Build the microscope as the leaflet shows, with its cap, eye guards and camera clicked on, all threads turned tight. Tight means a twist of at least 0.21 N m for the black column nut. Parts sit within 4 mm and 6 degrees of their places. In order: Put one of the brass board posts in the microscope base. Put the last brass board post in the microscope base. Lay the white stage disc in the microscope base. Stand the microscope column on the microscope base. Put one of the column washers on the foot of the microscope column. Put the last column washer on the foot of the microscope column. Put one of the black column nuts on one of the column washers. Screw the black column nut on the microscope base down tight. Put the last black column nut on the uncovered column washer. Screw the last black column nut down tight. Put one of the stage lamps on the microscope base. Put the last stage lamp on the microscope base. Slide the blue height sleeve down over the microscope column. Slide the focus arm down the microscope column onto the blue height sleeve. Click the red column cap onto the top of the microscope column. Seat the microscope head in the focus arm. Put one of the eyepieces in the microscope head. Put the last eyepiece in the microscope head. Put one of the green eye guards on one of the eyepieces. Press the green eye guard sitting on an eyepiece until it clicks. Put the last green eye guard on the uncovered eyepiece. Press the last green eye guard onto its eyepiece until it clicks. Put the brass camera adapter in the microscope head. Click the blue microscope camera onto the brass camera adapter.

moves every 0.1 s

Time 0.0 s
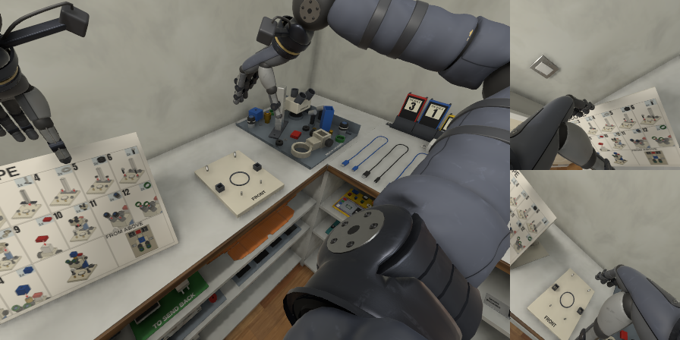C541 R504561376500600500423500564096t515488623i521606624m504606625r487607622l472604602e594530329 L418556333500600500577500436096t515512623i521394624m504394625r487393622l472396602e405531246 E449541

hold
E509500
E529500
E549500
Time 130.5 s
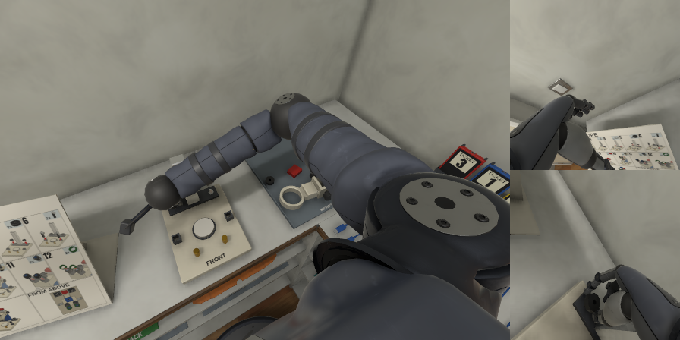C551 R441651343515598515428500569005t499533624i532561626m507545570r490541563l478540556e522578350 L384553298500600500564500423096t515512623i521394624m504394625r487393622l472396602e375539210 E460550

Rt517512499i492486495
Ri492486495
Rt515512498i491486495
Rt514514496i491486494
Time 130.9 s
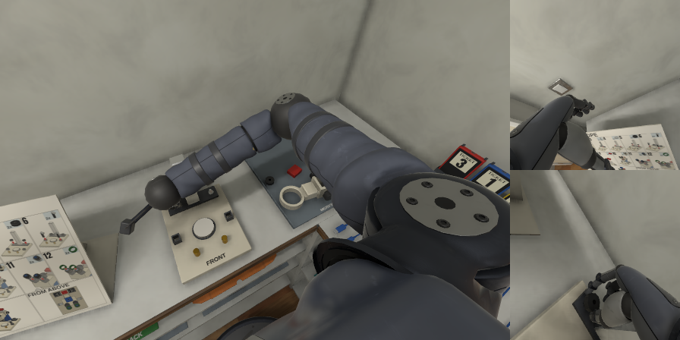C551 R441651343515598515428500569009t504531625i528563626m507545570r490541563l478540556e522578350 L384553298500600500564500423096t515512623i521394624m504394625r487393622l472396602e375539210 E460550

Rt515515495
Rt514516494i493484493
Rt513517494i493483494
Rt512518494i494482494
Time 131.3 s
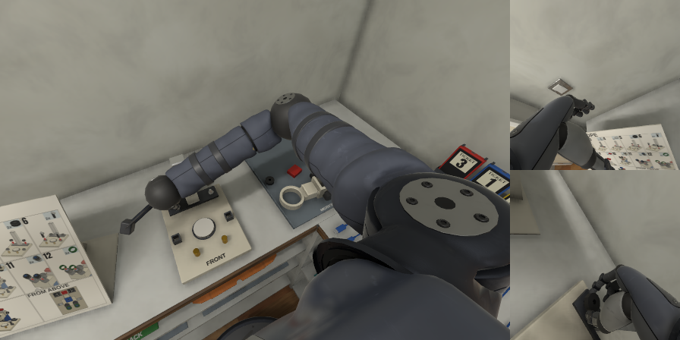C551 R441651343515598515428500569013t512528625i520567626m507545570r490541563l478540556e522578350 L383553298500600500564500423096t515512623i521394624m504394625r487393622l472396602e375539209 E460550

Rt510519493i496481494
Rt504500499i496500499
Rt502497500i498502500
Rt501495500i499504500
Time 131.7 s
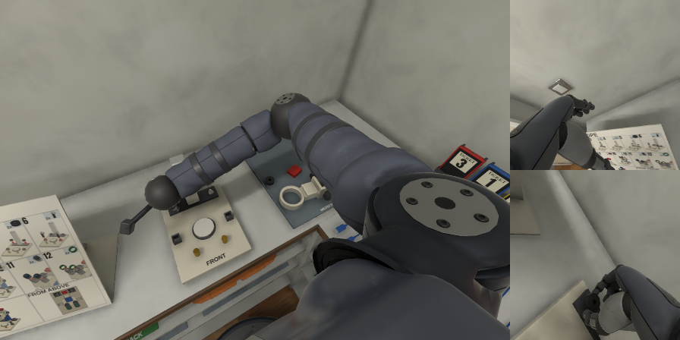C551 R441651343515598515427500569016t516526624i515569626m507545570r490541563l478540556e522578350 L384553298500600500564500423096t515512623i521394624m504394625r487393622l472396602e375539210 E460550

Rt499497500i502503500
Rt492499500i508501500
Rt485504500i515496500
Rt483508500i516492500
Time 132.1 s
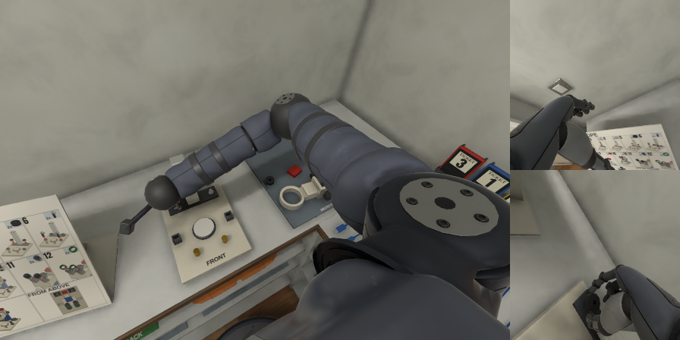C551 R441651343515598515428500569017t505525624i527570626m507545570r490541563l478540556e522578350 L384553298500600500564500423096t515512623i521394624m504394625r487393622l472396602e375539210 E460550

Rt489509500i510491499
Rt500511499i500489498
Rt510515498i493485496
Rt514517497i491483495
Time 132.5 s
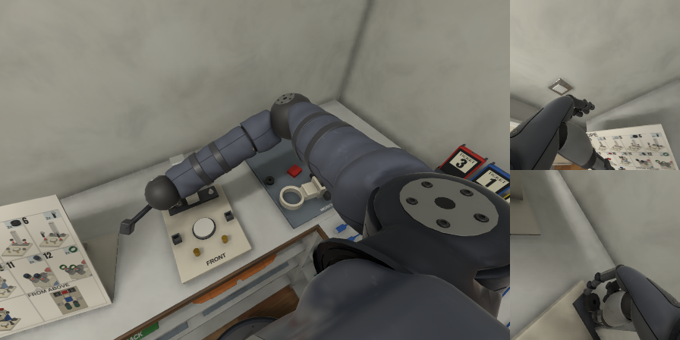C551 R441651343515598515428500569004t500534624i532561625m507545570r490541563l478540556e522578350 L384553298500600500564500423096t515512623i521394624m504394625r487393622l472396602e375539210 E460550

Rt515511499i492486496
R500500500t515511498i491486495
Rt515512497i491486494
Rt515514496i491485494
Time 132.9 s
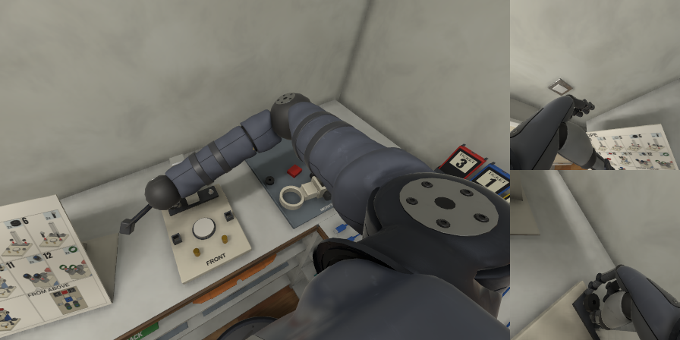C551 R441651343514598515428500569008t504531625i528563626m507545570r490541563l478540556e522578350 L384553298500600500564500423096t515512623i521394624m504394625r487393622l472396602e375539210 E460550

Rt515515495i491485493
Rt515517494
Rt515518494i494483494
Ri496481494
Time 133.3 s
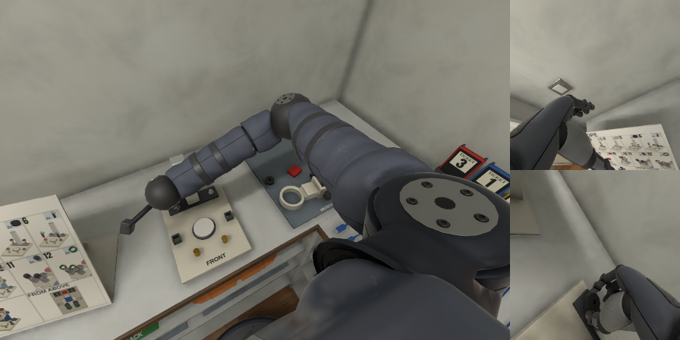C551 R441651343515598515427500569014t513528624i519567626m507545570r490541563l478540556e522578350 L384553298500600500564500423096t515512623i521394624m504394625r487393622l472396602e375539210 E460550

hold
Rt503499500i497501500
Rt502496500i499504500
Rt500495499
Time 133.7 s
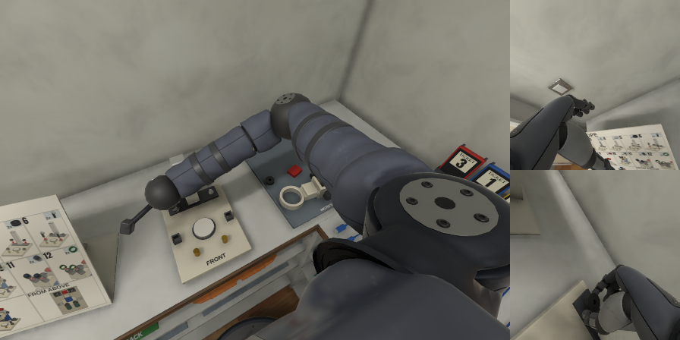C551 R441651343515598515428500569018t517525625i514570626m507545570r490541563l478540556e522578350 L384553298500600500564500423096t515512623i521394624m504394625r487393622l472396602e375539210 E460550

Rt494497499i505502499
Rt487501500i513498500
Rt483507500i517494500
Rt486509500i514492500
